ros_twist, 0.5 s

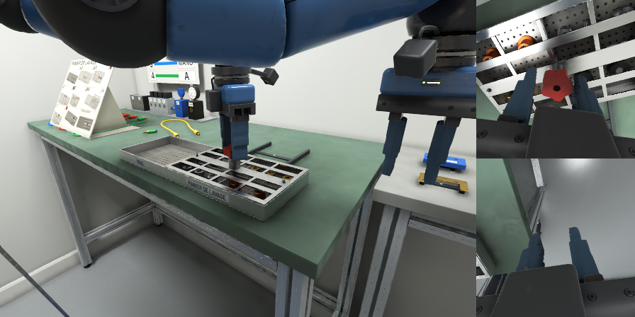R 491 -486 95, -1 0 -100, 2 -100 0, 34. L 465 -209 73, 0 -1 -100, 48 88 0, 47. Base. Camera 131 -497 224, 72 60 -36, 64 -77 -2

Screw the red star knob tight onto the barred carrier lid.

right_twist: {linear: {x: 0.000, y: 0.000, z: 0.000}, angular: {x: 0.00, y: 0.00, z: 0.00}}
right_gripper: {position: 0.034}
left_twist: {linear: {x: 0.000, y: 0.001, z: 0.001}, angular: {x: 0.00, y: 0.00, z: 1.41}}
left_gripper: {position: 0.047}
cmd_vel: {linear: {x: 0.000, y: 0.000}, angular: {z: 0.000}}
